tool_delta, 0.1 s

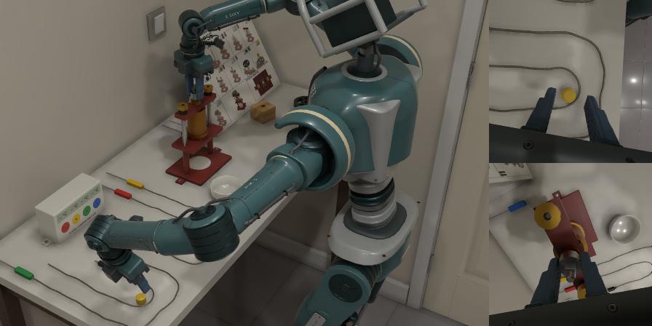R -142 918 1660, 0 100 0, 74 0 -68, 27. L -249 1107 1105, 23 94 25, 75 0 -66, 40. Base. Camera 2021, 0 57 82, 100 0 0

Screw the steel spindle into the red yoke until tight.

R501499500500500513489 L500500500 B500500500
